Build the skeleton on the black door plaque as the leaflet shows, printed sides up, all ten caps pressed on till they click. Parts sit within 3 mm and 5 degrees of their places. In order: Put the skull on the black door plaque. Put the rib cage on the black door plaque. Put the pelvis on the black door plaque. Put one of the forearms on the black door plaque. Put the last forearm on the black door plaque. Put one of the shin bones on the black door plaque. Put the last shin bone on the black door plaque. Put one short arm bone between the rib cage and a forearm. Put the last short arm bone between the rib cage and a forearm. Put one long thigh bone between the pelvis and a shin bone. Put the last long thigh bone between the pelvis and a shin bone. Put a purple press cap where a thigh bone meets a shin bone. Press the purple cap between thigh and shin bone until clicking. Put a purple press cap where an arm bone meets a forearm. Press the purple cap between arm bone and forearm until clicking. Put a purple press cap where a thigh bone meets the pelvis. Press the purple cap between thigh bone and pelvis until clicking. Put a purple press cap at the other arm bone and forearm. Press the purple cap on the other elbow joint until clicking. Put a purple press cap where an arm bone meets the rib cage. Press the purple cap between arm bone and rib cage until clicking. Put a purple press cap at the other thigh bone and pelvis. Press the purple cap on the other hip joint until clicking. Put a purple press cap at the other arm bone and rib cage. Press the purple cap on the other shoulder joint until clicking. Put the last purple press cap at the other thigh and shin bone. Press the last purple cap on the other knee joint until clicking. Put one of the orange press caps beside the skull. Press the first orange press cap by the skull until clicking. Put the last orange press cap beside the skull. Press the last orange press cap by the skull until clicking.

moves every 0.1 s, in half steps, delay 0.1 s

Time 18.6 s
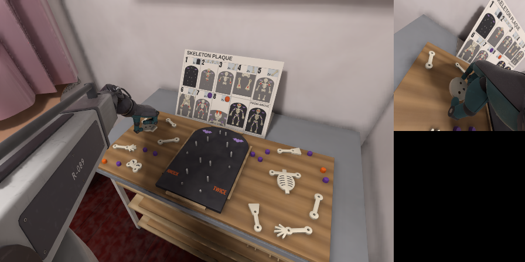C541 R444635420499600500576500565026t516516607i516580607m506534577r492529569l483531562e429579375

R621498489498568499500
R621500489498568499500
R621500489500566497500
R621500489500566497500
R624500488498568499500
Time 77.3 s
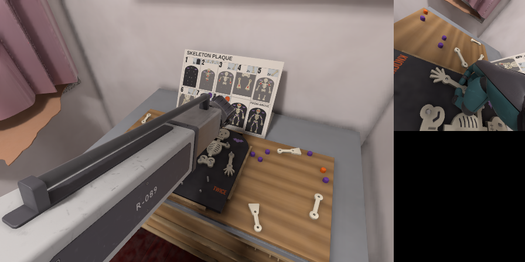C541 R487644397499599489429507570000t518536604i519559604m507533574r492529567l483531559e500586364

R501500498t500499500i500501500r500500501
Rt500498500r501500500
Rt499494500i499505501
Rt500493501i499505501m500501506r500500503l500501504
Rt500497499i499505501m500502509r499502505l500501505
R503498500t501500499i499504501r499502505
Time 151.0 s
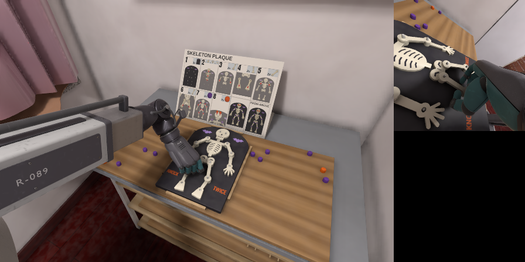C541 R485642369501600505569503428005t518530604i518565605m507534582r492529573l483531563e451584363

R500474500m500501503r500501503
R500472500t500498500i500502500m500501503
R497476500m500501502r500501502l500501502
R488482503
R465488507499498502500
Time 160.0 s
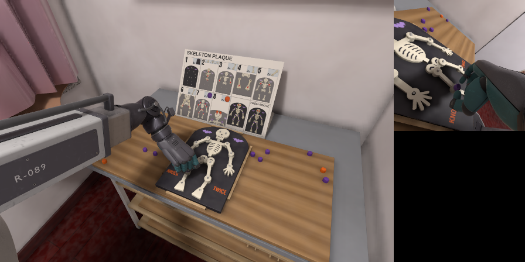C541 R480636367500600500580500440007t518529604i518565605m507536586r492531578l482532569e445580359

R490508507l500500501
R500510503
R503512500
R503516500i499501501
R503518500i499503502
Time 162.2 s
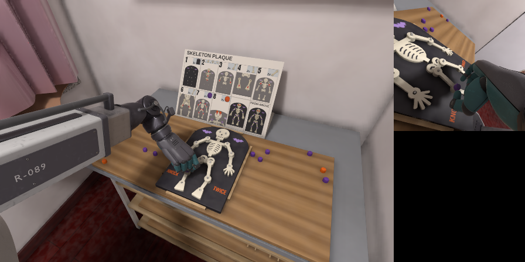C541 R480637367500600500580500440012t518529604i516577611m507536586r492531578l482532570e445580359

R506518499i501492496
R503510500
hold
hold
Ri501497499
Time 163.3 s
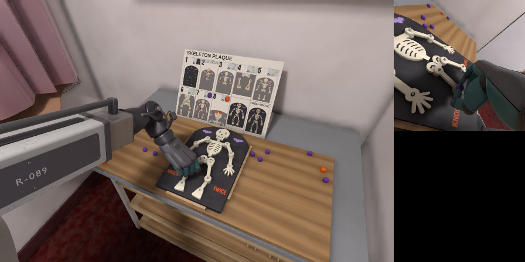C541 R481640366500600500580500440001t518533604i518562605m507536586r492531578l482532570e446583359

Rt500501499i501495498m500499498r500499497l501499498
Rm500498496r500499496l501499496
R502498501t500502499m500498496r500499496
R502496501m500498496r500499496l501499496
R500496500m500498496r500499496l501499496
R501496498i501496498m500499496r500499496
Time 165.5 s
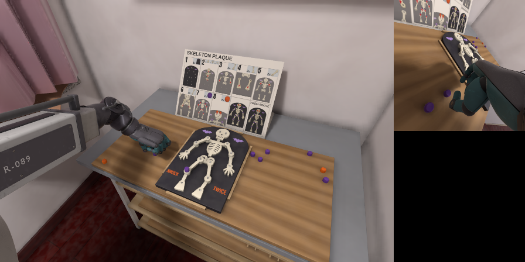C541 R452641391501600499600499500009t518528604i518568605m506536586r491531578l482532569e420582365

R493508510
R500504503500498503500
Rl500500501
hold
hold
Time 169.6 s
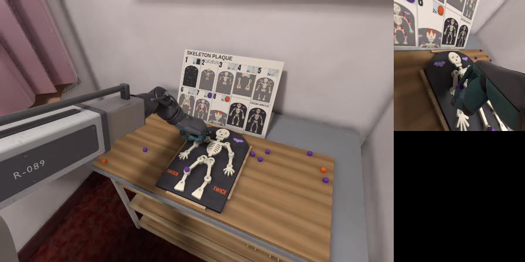C541 R489637399500600500600500506000t518533604i518561604m506534581r492530573l482532566e451581372

hold
R501500498
hold
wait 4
R503502500
R504504498499500502500
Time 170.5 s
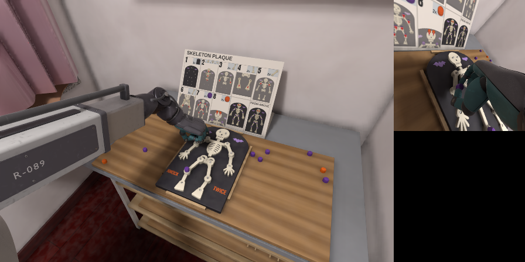C541 R489637399500600500600500506000t518533604i518561604m506534581r492530573l482532566e451581372

R504506498
R503506500
R503506500
R503506500
R503506500
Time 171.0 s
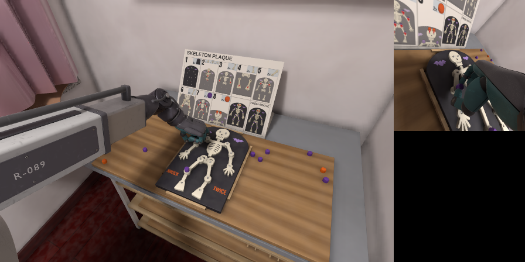C541 R490639398500600500600500506000t518533604i518561604m506534581r492530573l482532566e451582372

R503506500
R501506498
R501506498
R503506500
hold
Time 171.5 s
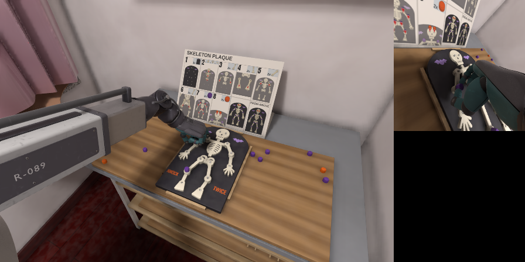C541 R490640398500600500600500506000t518533604i518561604m506534581r492530573l482532566e451583372

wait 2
Ri500499500
Ri500500499r500500499
Rt500499500i500501500r500500499
Rr499500500
Rt500498500i500501500r499500500
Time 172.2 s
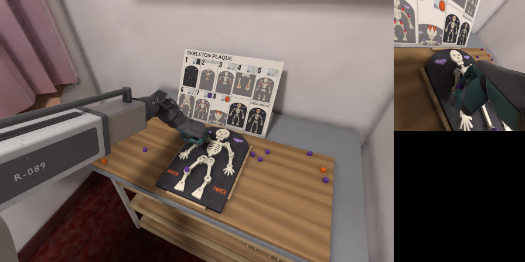C541 R490640398500600500600500506001t518532604i518562604m506534581r492530573l482532566e451583372

Rt500498500i500502500r501500500
Rt500497501i499503501r501500500
Rt500498500
R500496500m500501503r499500502l500500502
R500492500i500501500r499500503l500500503
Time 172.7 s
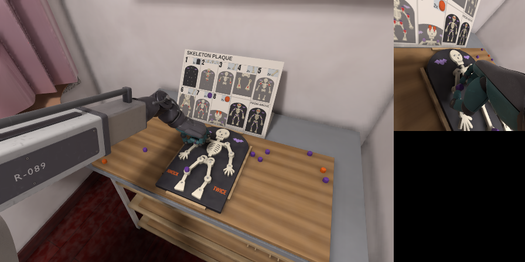C541 R490640398500600500600500506005t518529604i518565605m506534581r492531574l483532566e451583372

R500486500m500501503r499501503l500500504
R497480500m500501503
R488480499l500501502
R478488496m500501502
R478500496
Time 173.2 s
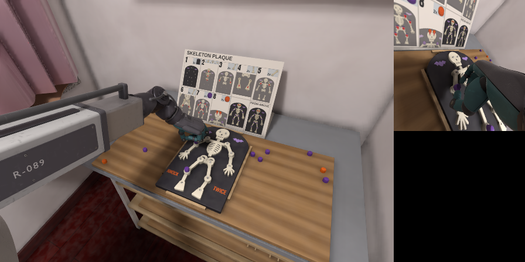C541 R488636398500600500600500506007t518529604i518566605m506536586r491532578l482532570e450580372

R490508497
R498512499
R503512500
R503514500
R503518500i499502502
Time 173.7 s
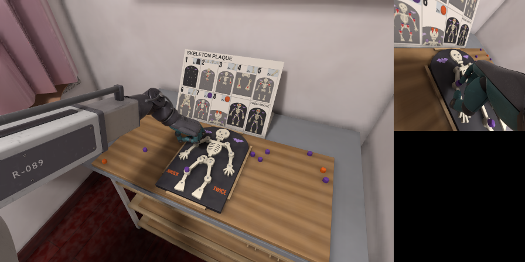C541 R485638398500600500600500506006t518529604i518564603m506536587r491532578l482532570e447581371

R501518498i499503503
Ri499504505
hold
R500516500i498505506
Ri498506507
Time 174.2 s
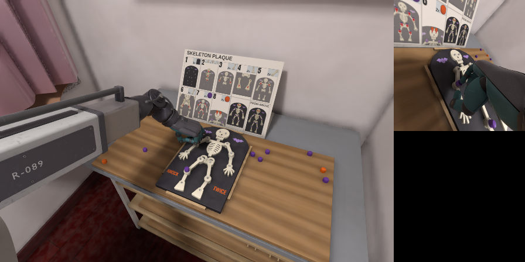C541 R485638398501600500600499506005t518529604i519563601m506536587r491532578l482532570e447582371

Ri498507508
hold
Ri498508508
Ri498509508
Ri498510508
R501510498i497511508
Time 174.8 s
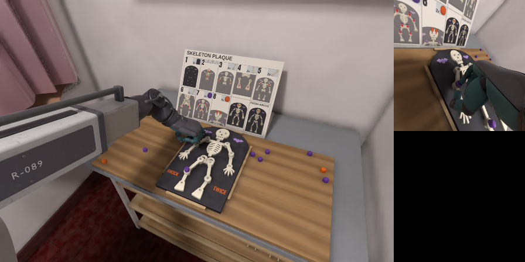C541 R485638398501600501600499506005t518529604i518563603m506536587r491532578l482532570e447582371

R501496498
R508490499i497511507
R523494502
R528506503i499506501
R520520502i501495496
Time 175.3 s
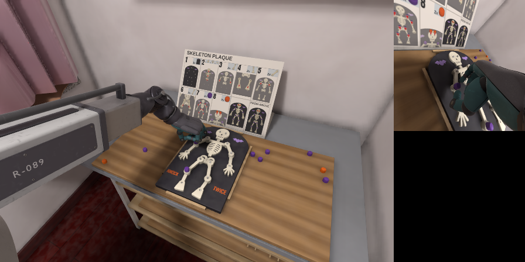C541 R488636398500600500600500506011t518529604i516574611m506536587r491532578l482532570e449580371

R510524500i502492494
R504518501
hold
hold
R501502498t500499500i500498499
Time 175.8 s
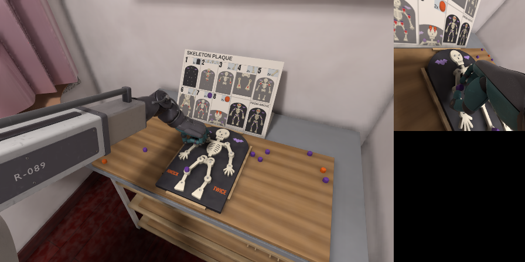C541 R489640399500600500600500506007t518529604i518567605m506536587r491532578l482532570e451583372

Rt500502500i501495499
hold
Rt500503500i501495499
Rt500503500i500495499
Rt500503500i499500500
Rt500503500
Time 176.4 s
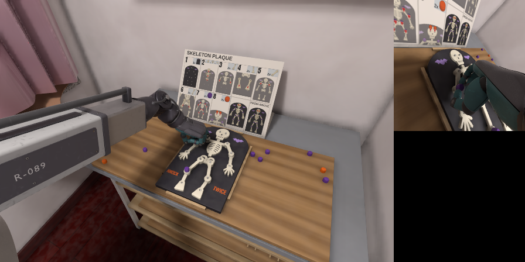C541 R489640399500600500600500506002t518532604i519561604m506536587r491532578l482532570e451583372

Rt500500499i500498499
Rt500501499i501495498m500499496r500499496l501499498
R503498500m500498496l501499496
R502496501t500502499i501495498m500498496r500499496
R500494500m500498496r500499496l501499496
Rm500498496r500499496l501500497
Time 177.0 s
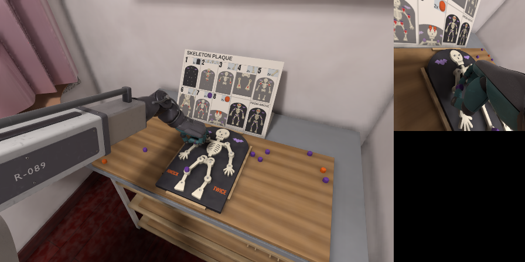C541 R489640399500600500600500506000t518533604i519561605m506535583r491531575l482531566e451583372

Rm500499496r500499496l501500497
R503498500m500499496r500499496l501500498
hold
Rm500500497r500500497l501500499
R500496500t500501499i500497498m500500499
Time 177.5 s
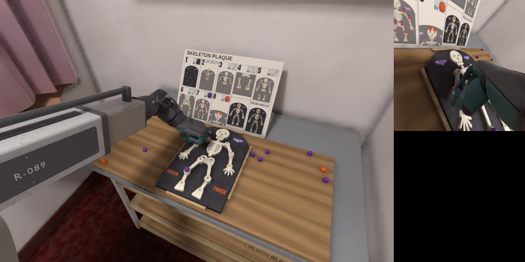C541 R489639399500600500600500506000t518534604i519560605m507533577r492529570l483531562e451583372

R497486500i500499500m500500501r500500499l500500501
R490476500t500499500i500501500r500500501l500500501
R471478499500496500500i500502501
R450486498500494500500t500495501i499506501m500501503r500501503l500500502
R425494498500492500500t500494502i499507501m500501505r500501503l500501504
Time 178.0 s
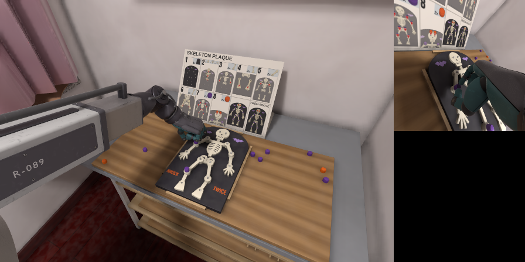C541 R486636399500600500600500507000t518533604i519561604m507533577r492529570l483531562e448579372

R404496500500490500500t500496500m500501505r500501503l500501505
R390498499500490500500m500501505r500501503l500501504
R385502499499490502500m500501503r499501503l500501504
R388516498500488503500m500501503r499501503
R395528499500488503500m500501502
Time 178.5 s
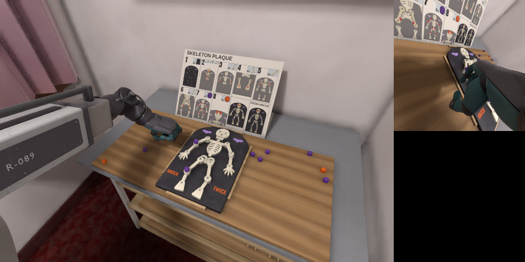C541 R461635399501600500599499515008t518528604i518568606m507534584r492531575l482532567e427578368

R412532499499490502500m500501502r500500501l500501502
R436528501499494502500m500502501
R463520500
R483510500500498503500l500500501
R496506499
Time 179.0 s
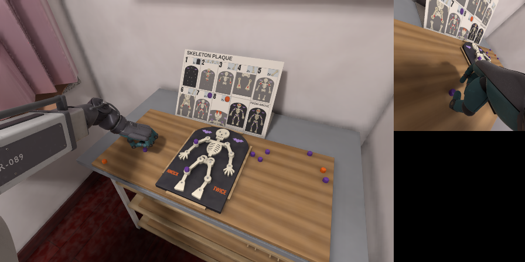C541 R440641399501600500598499522009t518528604i518568606m507536586r491532578l482533570e411583366

R500502500
hold
hold
hold
R500512500
R500522500
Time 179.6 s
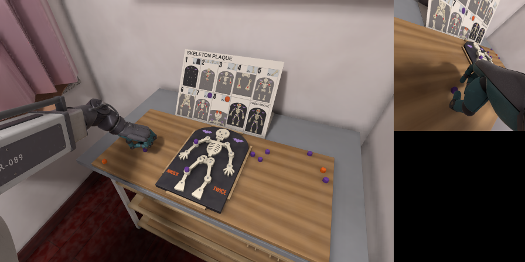C541 R439642399500600500597500522009t518528604i518568606m507536586r491532578l481532570e410584365

R500526500
R502524501t500502500i500498499
R503520500t500505500i501495499
R503514500
Ri501495499
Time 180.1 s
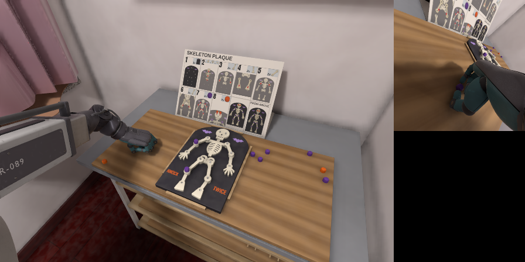C541 R439648399500600500597500522006t518530604i518566605m507536586r491532578l481532570e410589366

hold
R500504500t500501500i500496500
Rt500502500i500496500
Rt500499500i500500501
Rt500499499i500499500m500499499r500499498l501500499
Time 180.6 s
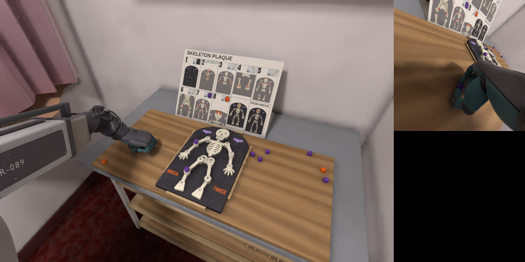C541 R439648399500600500597500522001t518534604i518563604m507537586r491532578l481532570e410589366

Rm500499497r500499496l501499498
Rt500501499i500498499m500498496l501499497
Rr500499496
R500496500
R500488500i500498500m500500499
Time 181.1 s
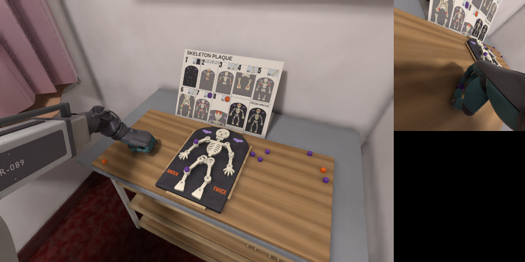C541 R439649399500600500597500522000t517533603i518562604m507535583r491530574l482531567e410589366

R503478500
R503470500
R507460497
R515454496t500501500l501500500
R537460487
